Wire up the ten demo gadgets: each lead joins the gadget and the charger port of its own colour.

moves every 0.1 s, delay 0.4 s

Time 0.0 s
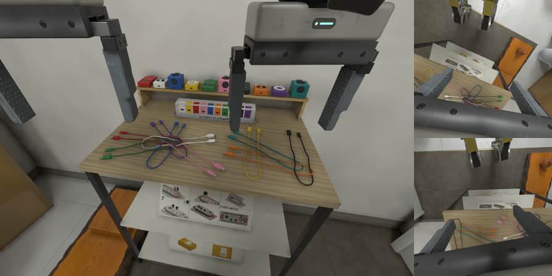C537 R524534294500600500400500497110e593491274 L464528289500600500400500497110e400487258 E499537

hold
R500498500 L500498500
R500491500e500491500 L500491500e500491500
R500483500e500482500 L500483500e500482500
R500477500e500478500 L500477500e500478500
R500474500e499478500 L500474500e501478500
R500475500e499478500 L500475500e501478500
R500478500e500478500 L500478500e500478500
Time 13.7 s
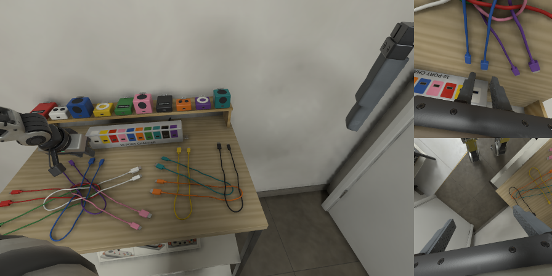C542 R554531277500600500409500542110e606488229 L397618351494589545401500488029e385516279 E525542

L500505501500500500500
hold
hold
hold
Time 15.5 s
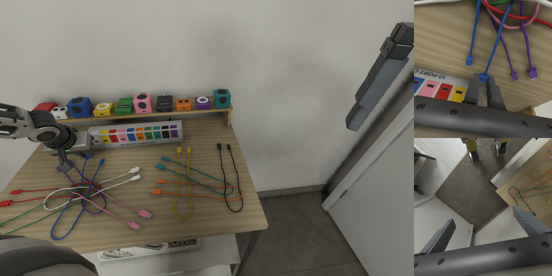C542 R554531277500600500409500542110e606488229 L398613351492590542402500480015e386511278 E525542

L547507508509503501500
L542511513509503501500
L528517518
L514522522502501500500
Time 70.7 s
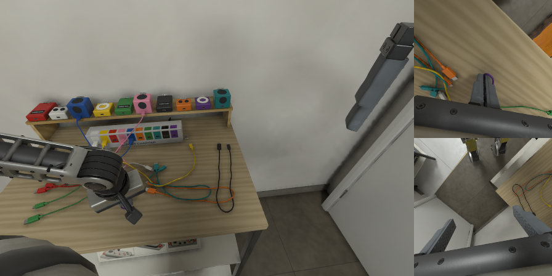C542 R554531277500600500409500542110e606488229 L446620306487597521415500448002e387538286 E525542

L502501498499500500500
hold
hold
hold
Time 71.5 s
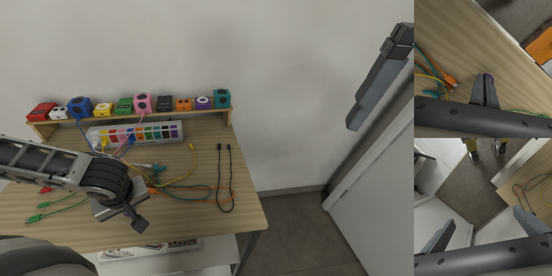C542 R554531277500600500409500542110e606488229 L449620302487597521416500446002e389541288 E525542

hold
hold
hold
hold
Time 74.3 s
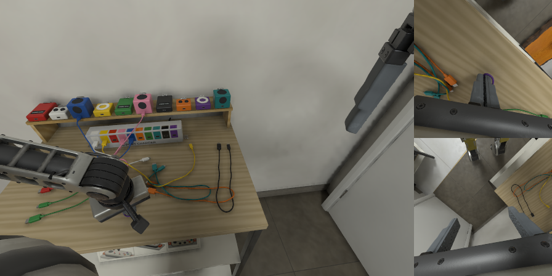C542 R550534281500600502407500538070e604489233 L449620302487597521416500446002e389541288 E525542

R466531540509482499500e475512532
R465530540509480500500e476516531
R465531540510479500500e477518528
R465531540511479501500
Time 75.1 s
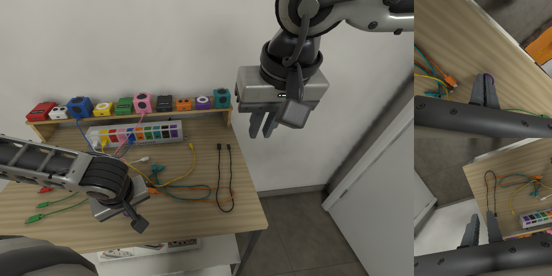C542 R521560314497597525401500486015e583499261 L449620302487597520416500446002e389541288 E525542

R464530539509482504500
R465530538508484504500
R468528535507486504500
R472524530505489503500
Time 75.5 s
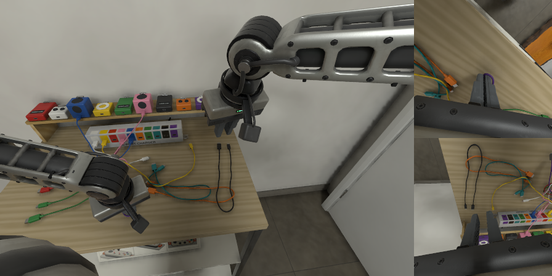C542 R505573330484592535409500458015e573512270 L449620302487597520416500447002e389541288 E525542

R480517522504493502500
R488510514503496502500
R495505507501498501500
hold
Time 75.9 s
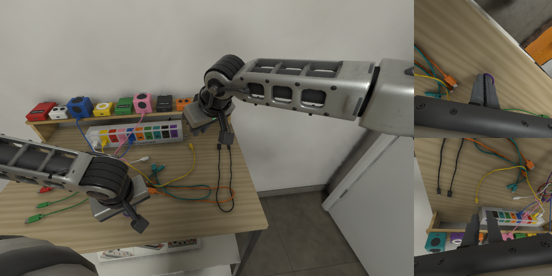C542 R491585345471588538420500440015e560527276 L449620302487597520416500447002e389541288 E525542

hold
hold
hold
hold
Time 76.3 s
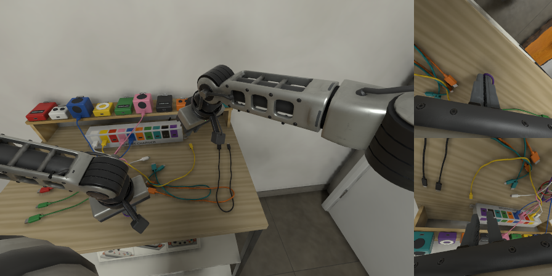C542 R487588348468587538423500437015e555531276 L449620302487597520416500447002e389541288 E525542

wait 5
L501500499
L504500498499499499500
L506500498
L506499498499498499500
L506499498
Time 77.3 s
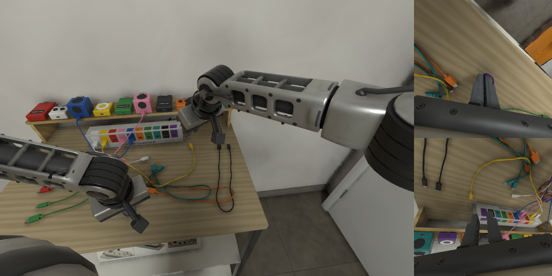C542 R488588348468587538422500437015e555531276 L449620302487597520416500446002e389541288 E525542

L507500497499498499500
L507500497498498499500
L507500498498498499500
L507500498499498499500
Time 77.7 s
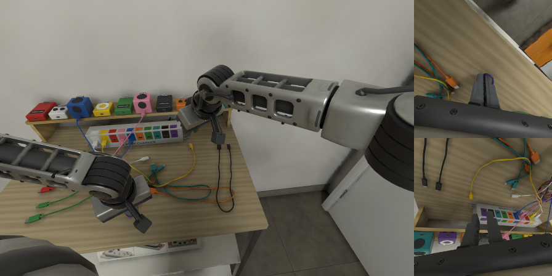C542 R488588348469587538422500437015e555531276 L451620302487597519417500445002e390542290 E525542

L506500498499498499500
L506500498498498499500
L507500498498498499500e505500507
L507500498498498499500
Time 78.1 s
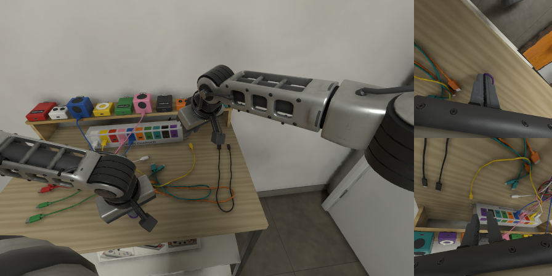C542 R488588348469587538422500437015e555531276 L453620301488598517418500443002e392544292 E525542

L507499498498497498500
L507500497498497498500
L507500497499498499500
L507500498499498499500
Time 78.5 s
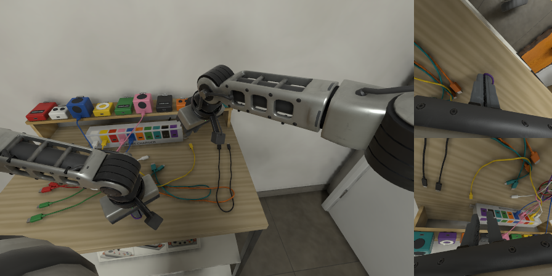C542 R488588348469587538422500437015e555531276 L456620300489598515420500440002e393544294 E525542

L507500498498497498500
L507500498498497498500
L507500497498497498500
L507500497498497498500
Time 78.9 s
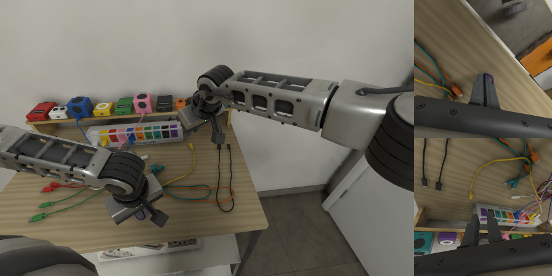C542 R488588348469587538422500437015e555531276 L458620300490599513422500438002e395546295 E525542

L507500498
L507500498498498499500
L508500497498497498500
L507500497499497498500
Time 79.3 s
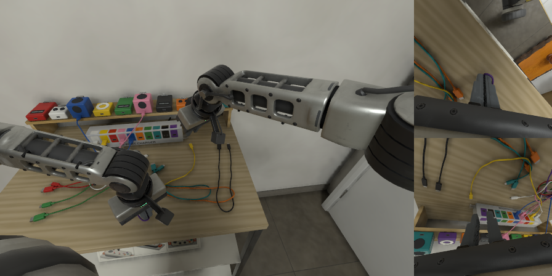C542 R488588348469587538422500437015e555531276 L461620299492599510425500434002e396546296 E525542

L507500497499497498500
L507499498498497498500
L508500498
L507500498499498499500
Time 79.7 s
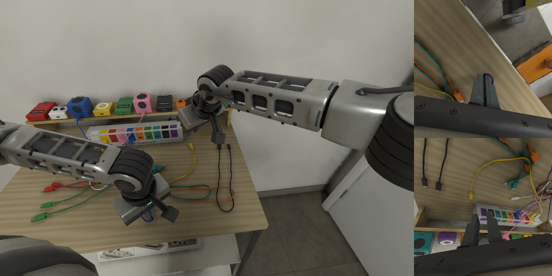C542 R488588348469587538422500437015e555531276 L463620298493599507427500432002e398548298 E525542

L507500498498497499500
L507500498498498498500
L507500497499498498500
L507500497499498498500
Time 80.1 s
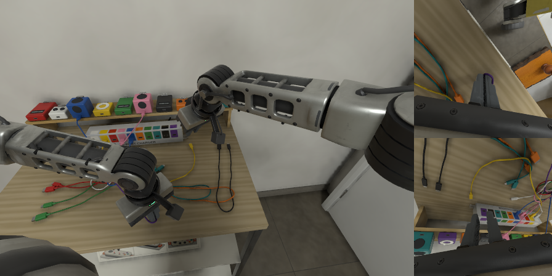C542 R488588348469587538422500437015e555531276 L466620298495600505429500429002e399549299 E525542

L507499497499498499500
L507500498499498499500
L508500498499498498500
L508500497498498498500
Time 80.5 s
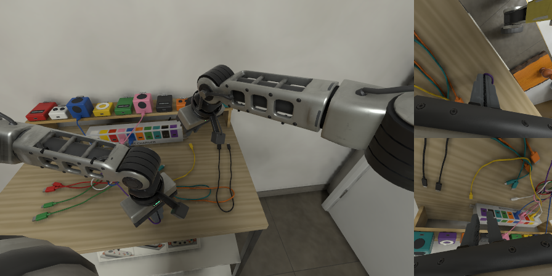C542 R488588348469587538422500437015e555531276 L469620297496600504432500427002e400550300 E525542

L507500497
L506500498499499499500
hold
L503499498
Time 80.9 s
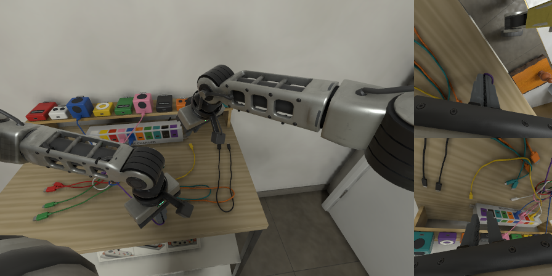C542 R488588348469587538422500437015e555531276 L471620296498600502434500425002e402551301 E525542

hold
hold
hold
L503500498
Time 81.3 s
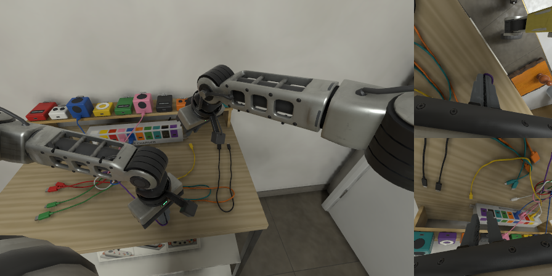C542 R488588348469587538422500437015e555531276 L473620296498600501435500424002e403552302 E525542

L505500497
L506500496
L507500495
L507500495499499499500
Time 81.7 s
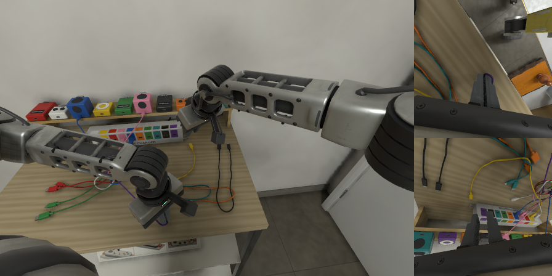C542 R488588348469587538422500437015e555531276 L473620296498600501435500424002e403552302 E525542

L507499495
L507499495
L508499494
L508500494
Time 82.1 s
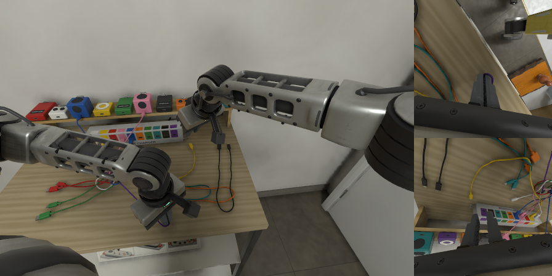C542 R488588348469587538422500437015e555531276 L475620295498600502435500424002e405553303 E525542

L507500495
L507500495499499499500
L508499495
L508499494
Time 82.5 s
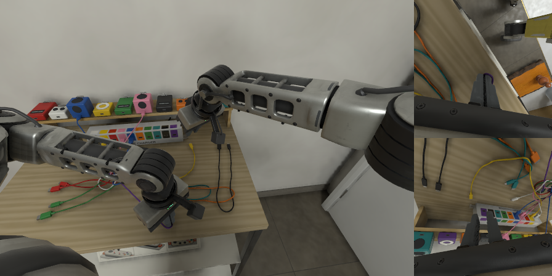C542 R488588348469587538422500437015e555531276 L477619294498600501435500424002e407555304 E525542

L508500494
L508500494
L508499494499499499500
L500500500500500500500
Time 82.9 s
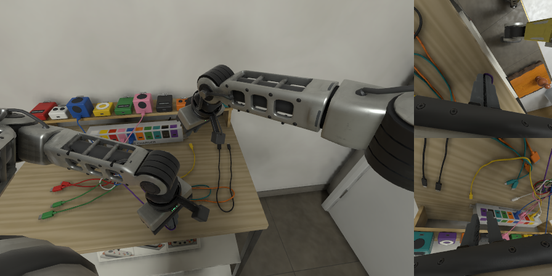C542 R488588348469587538422500437015e555531276 L479619293498600501436500423002e410556305 E525542

L498500500499500499500
hold
hold
hold
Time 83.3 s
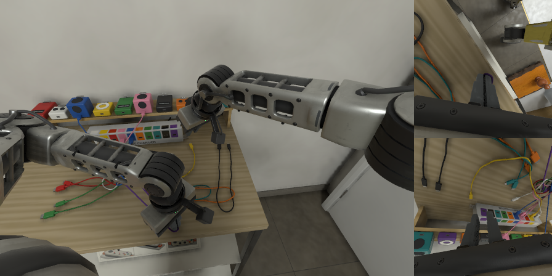C542 R488588348469587538422500437015e555531276 L480619292498600502437500423002e411557306 E525542

hold
L502500498
L504500497499500498500
L506499496
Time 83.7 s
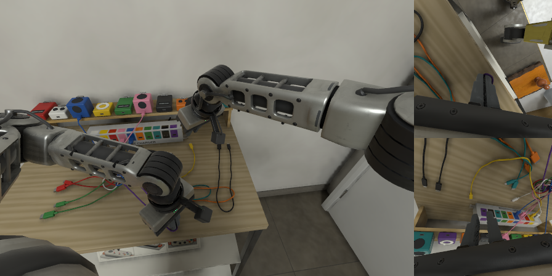C542 R488588348468587538422500437015e555531276 L479619292498600501437500423002e410556305 E525542

L507499495
L508499495
L508499495
L509499494
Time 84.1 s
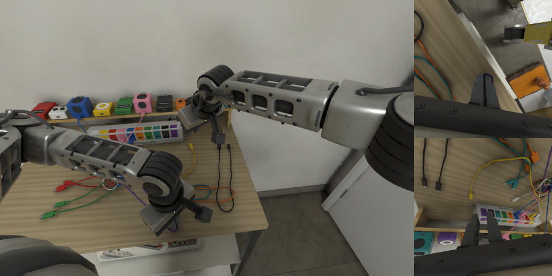C542 R488588348469587538422500437015e555531276 L480619292499600501437500423002e410557305 E525542

L499500499499500499500
hold
hold
hold
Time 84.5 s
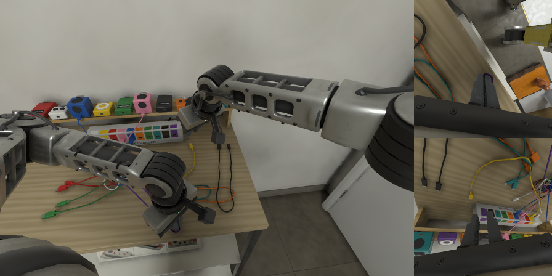C542 R488588348469587538422500437015e555531276 L482619291498600502437500423002e413558306 E525542

L502500499
hold
L499501500
L493502503
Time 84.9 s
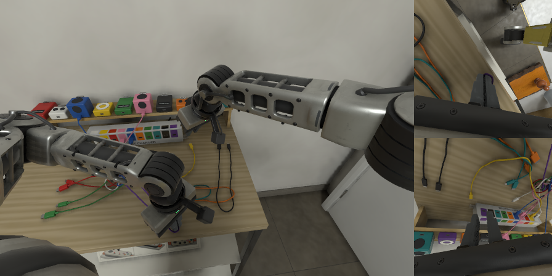C542 R488588348469587538422500437015e555531276 L481619292499600501437500423002e411557306 E525542

L486504508500500500500
L478506513501501501500
L474508515502501502500
L475508514502501502500
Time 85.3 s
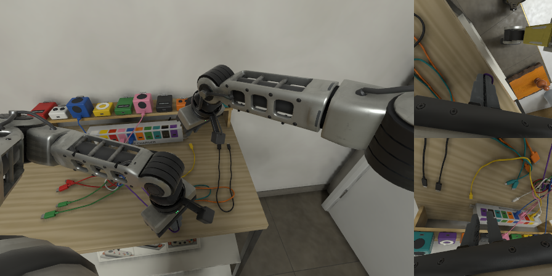C542 R488588348468587538422500437015e555531276 L480619292499600501437500423002e409557305 E525542

L480506512502501502500
L486504509
L491502506
hold
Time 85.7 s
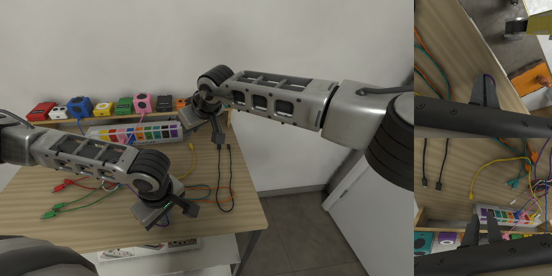C542 R488588348468587538422500437015e555531276 L471622297498600502436500423002e401552300 E525542

hold
L500500500
hold
L500500500500500500518
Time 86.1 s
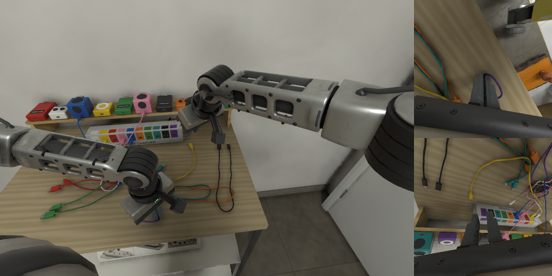C542 R488588348468587538422500437015e555531276 L465624301496600504435500424002e398549297 E525542

hold
hold
hold
L499496500500501500500
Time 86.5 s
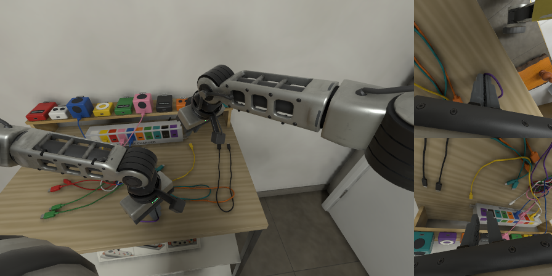C542 R488588348468587538422500437015e555531276 L465624301496600504435500424002e398549297 E525542

L497486501500502500500
L496479503500508501500
L495481505501521501500
L494485506502532501500
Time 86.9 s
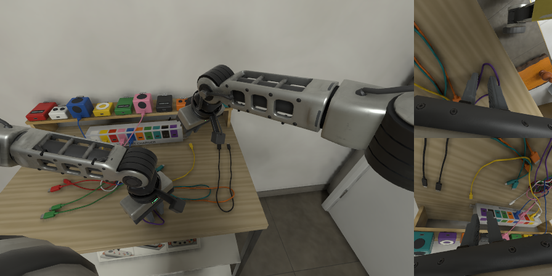C542 R487588348468587538422500437015e555531276 L465624301496600504435500424020e398549297 E525542

L493488506502536501500
L493490506502536501500
L493491506502536500500
L492492506503536500500
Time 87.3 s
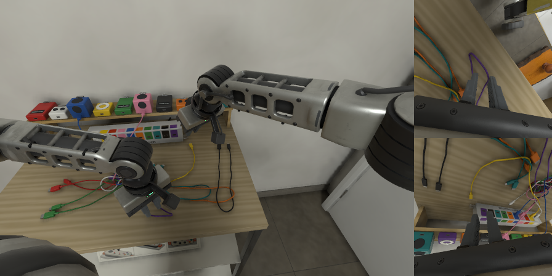C542 R487588348468587538422500437015e555531276 L463616302496600506420500440020e394544295 E525542

L492493506503536500500
L492494506502536499500
L491494507502536499500
L490494507502536499500
